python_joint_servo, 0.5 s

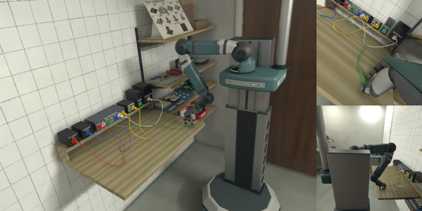R joints 77 78 132 -70 16, 155 -309 816, 17 -3 -98, 1 -100 3, 11, tips 15 29 124, 15 65 125, 7 43 74. Torso joints 823. Base. Camera 1315 436 1589, -69 -60 -40, -61 78 -11
arm.servo_j([1.347, 1.361, 2.307, -1.226, 0.275])
arm.gripper.move(0.011)
arm.move_thumb(0.015, 0.029, 0.124)
arm.move_index(0.015, 0.065, 0.125)
arm.move_middle(0.007, 0.043, 0.074)
torso.move(0.823)
base.move(0.000, 0.000, 0.000)

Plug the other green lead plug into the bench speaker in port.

arm.servo_j([1.348, 1.370, 2.297, -1.224, 0.275])
arm.gripper.move(0.004)
arm.move_thumb(0.015, 0.033, 0.124)
arm.move_index(0.015, 0.060, 0.125)
